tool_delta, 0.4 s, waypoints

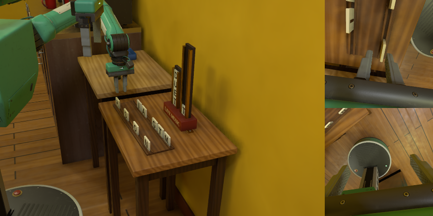R -178 277 879, 0 100 0, -4 0 -100, 110. L -168 624 1351, 0 100 0, -92 0 -39, 24. Base. Camera 725, 1 47 88, 100 -2 0

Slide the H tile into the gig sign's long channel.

R500500500500500500500 L484512534500500498500 B500500500
